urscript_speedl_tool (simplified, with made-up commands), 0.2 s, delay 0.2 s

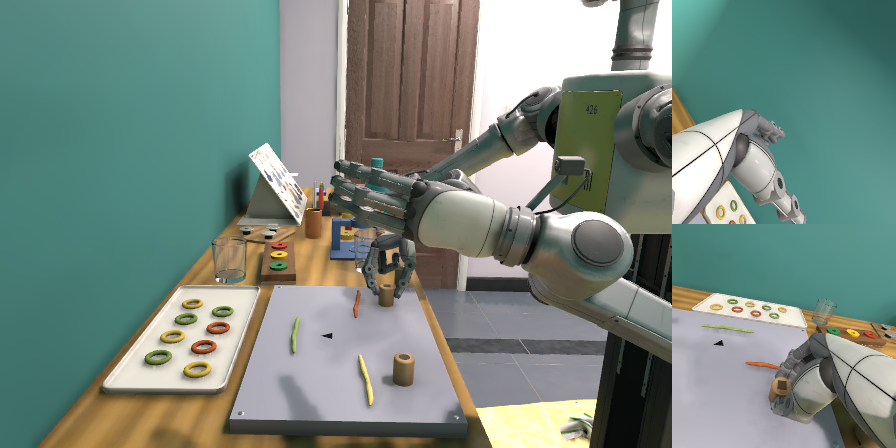R 105 363 914, -13 93 -35, -95 -1 33, 23, tips 15 29 134, 25 68 135, 7 68 135, -12 47 60. L 57 92 586, -61 -17 77, 76 13 63, 104, tips 9 10 133, 25 -112 135, 7 -113 135, -11 -113 131. Camera 417, 0 25 97, 100 -2 0

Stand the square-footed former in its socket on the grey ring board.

right: speedl(in_tool([-0.001, -0.001, 0.002, 0.00, 0.00, 0.00]), a=5)
right: rq_move(237)
right: set_thumb([0.000, 0.029, -0.014])
right: set_index([-0.003, -0.016, -0.009])
right: set_middle([0.001, -0.009, -0.009])
right: set_ring([0.000, 0.000, 0.000])
left: speedl(in_tool([0.000, 0.000, 0.000, 0.00, 0.00, 0.00]), a=5)
left: rq_move(0)
left: set_thumb([0.000, 0.000, 0.000])
left: set_index([0.000, 0.000, 0.000])
left: set_middle([0.000, 0.000, 0.000])
left: set_ring([0.000, 0.000, 0.000])
